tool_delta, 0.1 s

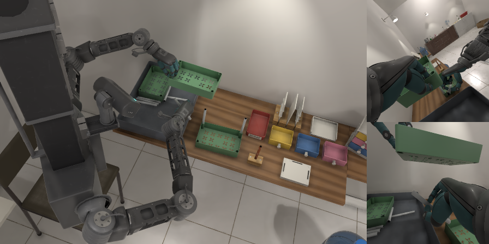R 75 1332 1129, -9 73 68, 70 -44 56, 0, tips 18 36 107, 19 57 107, 7 45 63, -10 43 56. L 16 1175 1184, 30 94 -18, -85 35 39, 0, tips 15 -39 124, 23 -53 125, 4 -53 125, -12 -52 121. Base. Camera 1500, 5 79 61, 100 -6 0

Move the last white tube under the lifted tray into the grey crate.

R508491531506488487499t501509496i501492495m500500500r500499501 L500500499500500500500t499486495i497514494m500503498r501505498 B500500500
